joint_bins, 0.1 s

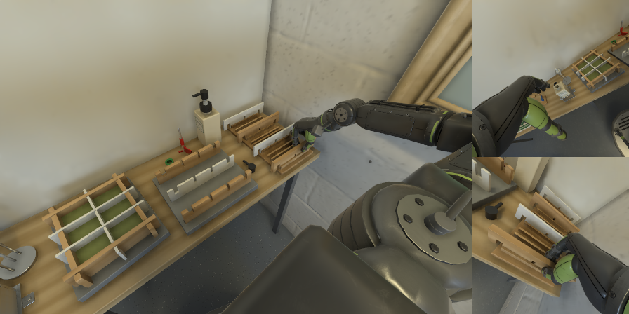R joints 97 106 -118 96 93 -32 -11, 343 -581 812, 0 0 -100, 100 -5 0, 11, tips 15 29 124, 24 53 126, 6 55 125, -10 40 66, -21 39 60. L joints 27 116 32 135 -58 85 -126, 249 258 1177, 0 0 -100, -100 0 0, 96, tips 15 12 123, 21 -106 124, 4 -106 125, -13 -107 122, -28 -104 102. Torso joints 372. Base. Head -41 47. Camera 79 -53 1341, 51 -45 -73, -66 -75 0

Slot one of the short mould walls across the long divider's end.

128 130 134 131 127 122 129 0 128 132 127 127 127 127 128 126 128 128 128 127 128 128 127 128 128 128 128 128 128 128 255 128 128 128 128 128 128 128 128 128 128 128 128 128 128 128 128 128 128 128 128 128
